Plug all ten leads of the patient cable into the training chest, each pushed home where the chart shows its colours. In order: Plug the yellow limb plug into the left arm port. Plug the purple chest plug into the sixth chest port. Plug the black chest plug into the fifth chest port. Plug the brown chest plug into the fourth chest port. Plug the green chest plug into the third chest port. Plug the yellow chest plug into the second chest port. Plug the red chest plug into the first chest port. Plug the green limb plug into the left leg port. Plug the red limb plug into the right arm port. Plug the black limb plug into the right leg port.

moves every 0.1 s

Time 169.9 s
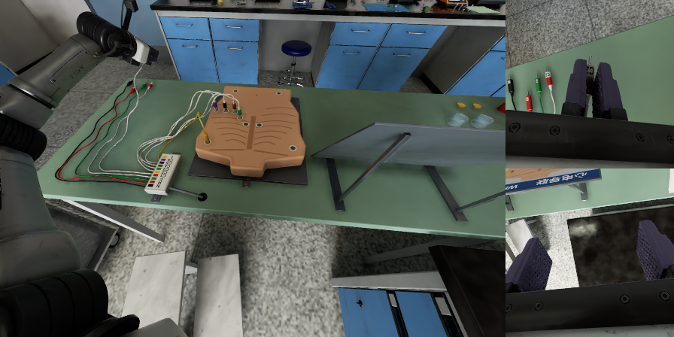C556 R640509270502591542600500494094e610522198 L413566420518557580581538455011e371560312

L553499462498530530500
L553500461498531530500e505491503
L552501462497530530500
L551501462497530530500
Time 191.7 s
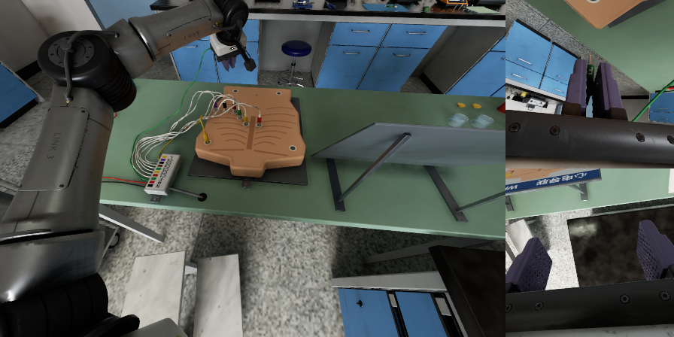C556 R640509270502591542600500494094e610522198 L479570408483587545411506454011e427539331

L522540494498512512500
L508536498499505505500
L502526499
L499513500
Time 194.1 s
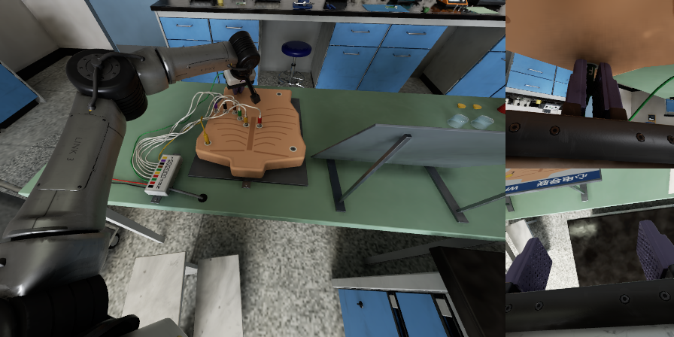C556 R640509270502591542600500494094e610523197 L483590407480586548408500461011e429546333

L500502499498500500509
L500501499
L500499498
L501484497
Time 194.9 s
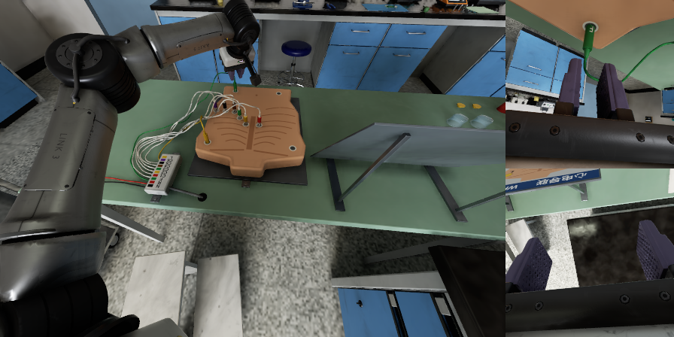C556 R640509270502591542600500494094e610522198 L482572404482587546410504457020e428538331

L451476507503476476500
L438492513504471470500
L436499514505470469500e440513489
L437502515505470469500
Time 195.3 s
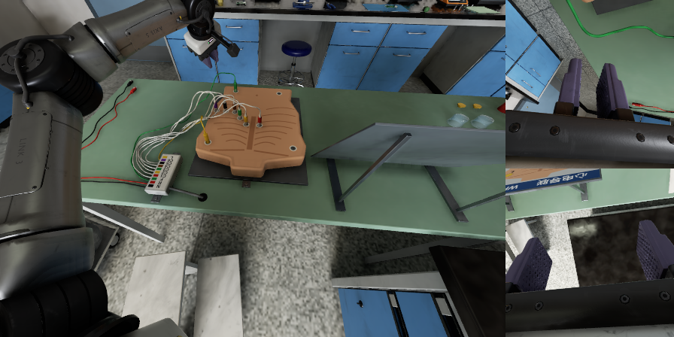C556 R640509270502591542600500494094e610522198 L460565408498588547440537429020e406540328

L438502515504470469500
L437502516504470469500
L436501516505470469500
L435501516505470470500
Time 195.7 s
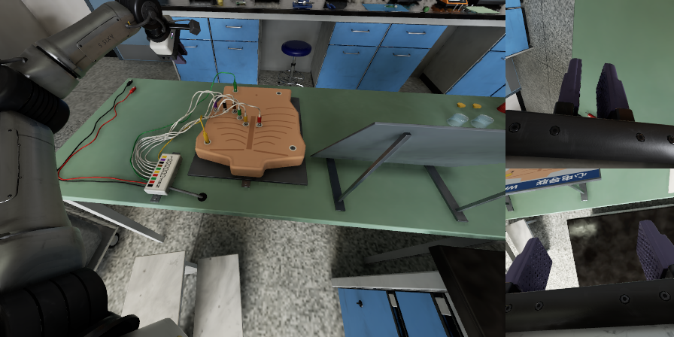C556 R640509270502591542600500494094e610522198 L434566415515582555495557418020e386549321

L435501516504470470500
L436501517504470469500
L436500517505470469500
L435500516505470470500e480510486
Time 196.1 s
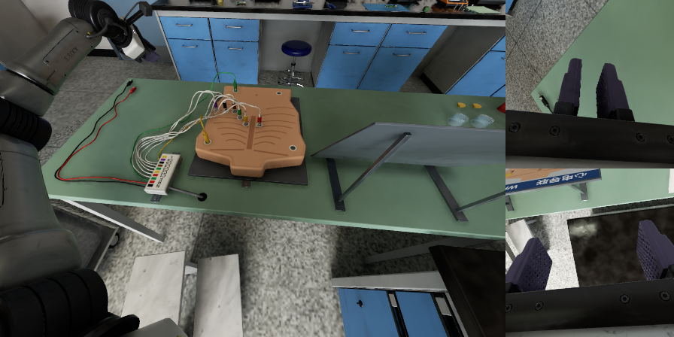C556 R640509270502591542600500494094e610522198 L407566422522570568553550432020e375556315

L434501516505470470500
L434505516505470470500
L435513516505471470500
L443528514504474474500
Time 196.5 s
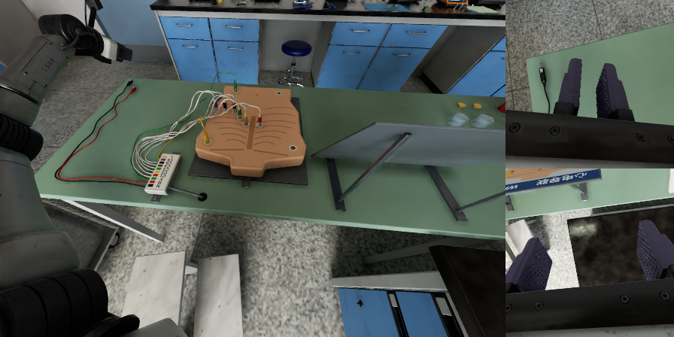C556 R640509270502591542600500494094e610522198 L380568428518556581592521466020e370560311

L453541511503479479500
L469550507502486487500
L484550503501493493500
L495540501
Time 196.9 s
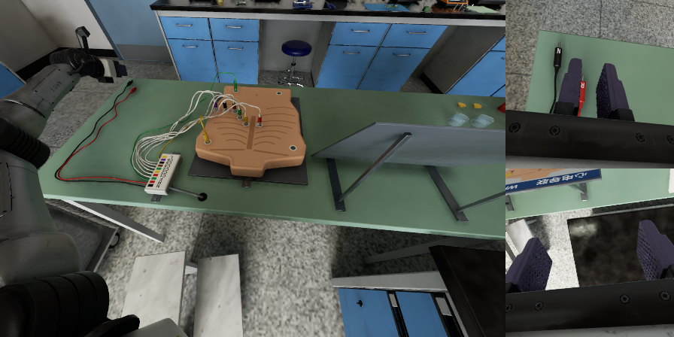C556 R640509270502591542600500494094e610522198 L366586431511551586599500487020e369566311

L499528501500499500500
L500514501
L501505500
hold
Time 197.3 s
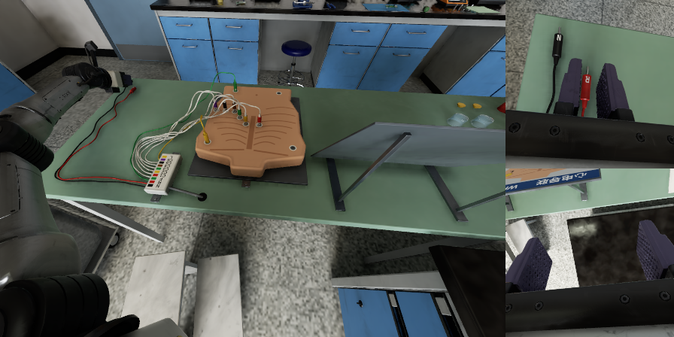C556 R640509270502591542600500494094e610522198 L365594432510550586599500488020e368567311

hold
L501508500
L501516500
L502520500
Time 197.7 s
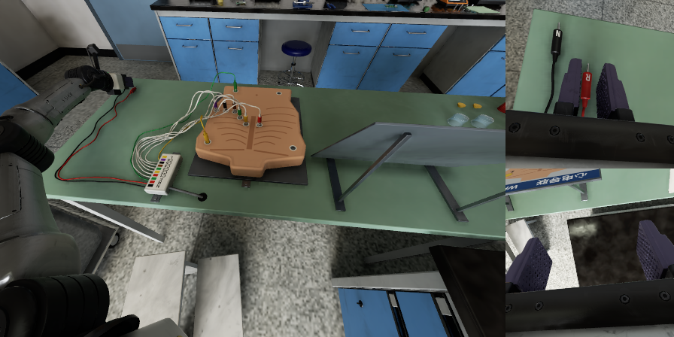C556 R640509270502591542600500494094e610522198 L366597432510551586599500488020e369568311

L501517499
L501512499
L500507500500499500480
hold
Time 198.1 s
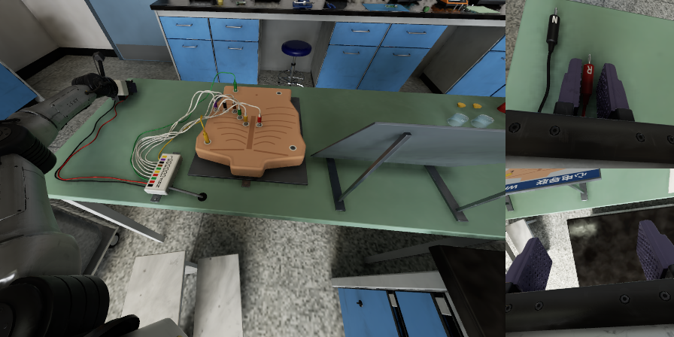C556 R640509270502591542600500494094e610522198 L366602431510550586599500488020e369569311

hold
hold
hold
hold
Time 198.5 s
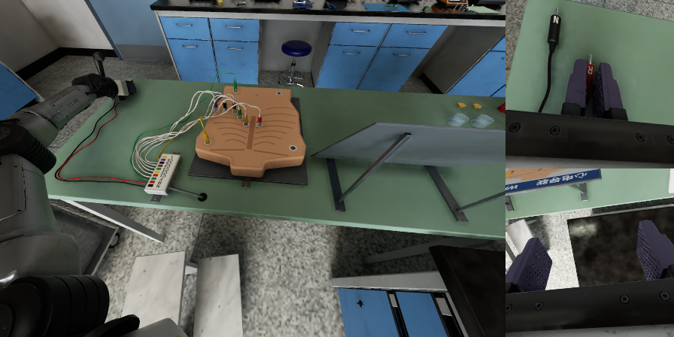C556 R640509270502591542600500494094e610522198 L366602431510550586599500489011e369569311

L501500500
L502487499
L504470498
L508451496501502501500
